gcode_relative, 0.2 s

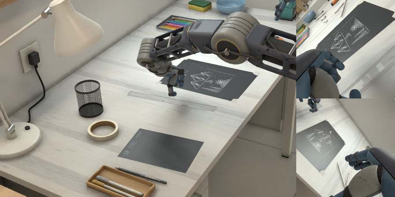R 548 -286 242, 0 0 -100, 100 0 0, 81, tips 13 -10 103, 18 89 104, 3 90 105, -11 90 102. L 826 -30 45, -12 -1 -99, -12 99 0, 29, tips 13 -11 91, 13 -67 91, 5 -37 62, -8 -34 56. Camera 126 1160 876, 48 -70 -52, -84 -53 -7

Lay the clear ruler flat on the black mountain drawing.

T2 G91 G1 X3.9 Y-0.2 Z-4.9 A0.0 B0.0 C0.0 S24.4
T2 M100 (thumb) 0.1 -3.7 -0.5
T2 M100 (index) 0.2 4.0 -0.9
